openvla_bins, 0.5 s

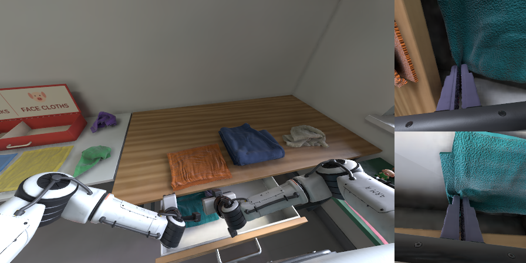R 53 304 648, -23 20 95, -96 12 -25, 4. L -126 330 620, -21 19 96, 17 97 -16, 6. Base. Head -12 42. Camera 1369, 0 -74 -67

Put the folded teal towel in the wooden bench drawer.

128 132 133 133 126 129 0 128 131 133 132 127 129 9 128 128 128 128 128
